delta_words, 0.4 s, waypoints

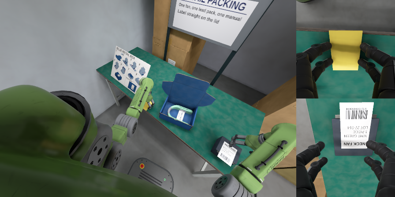R 516 652 121, 0 100 0, -75 0 66, 79, tips 18 -48 147, 18 48 147, -18 47 147, -18 -48 147. L -11 775 494, 0 100 0, -75 0 66, 53, tips 18 35 146, 18 -35 146, -18 -34 146, -18 35 146. Base. Camera 791, 0 81 58, 100 0 0

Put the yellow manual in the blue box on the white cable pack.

R left 1 down 1 tipaway 0 open 1t500501500i500500500m500500500r500500500 L left 12 near 16 cw 14 close 1t500500500i500500500m500500500r500500500 B500500500
